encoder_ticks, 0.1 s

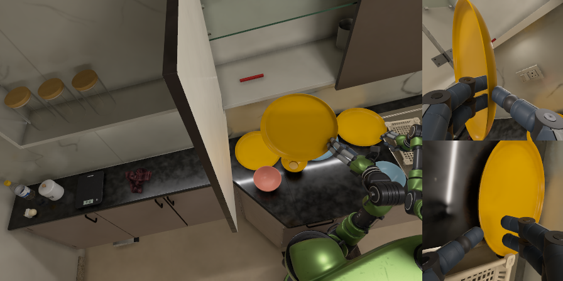R joints 26 29 68 5 -93 -48, 687 -427 72, 67 27 -69, 64 26 72, 20, tips 0 -19 145, 12 18 146, -12 18 146. L joints -60 27 140 -56 -104 66, 464 14 562, 85 52 7, 44 -63 -64, 0, tips 0 6 144, 12 -10 147, -12 -7 146. Torso joints 702. Base. Camera -32 356 1474, 56 8 -83, -12 -98 -18
2346,2377,2824,2101,989,1505,20,0,-19,145,12,18,146,-12,18,146,1366,2356,3638,1408,865,2804,0,0,6,144,12,-10,147,-12,-7,146,702,0,0,2048

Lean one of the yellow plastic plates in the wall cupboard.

2346,2376,2825,2101,989,1505,20,0,-19,145,12,18,147,-12,18,147,1457,2468,3604,1476,891,2794,0,0,-12,134,12,17,131,-12,15,133,702,0,0,2048
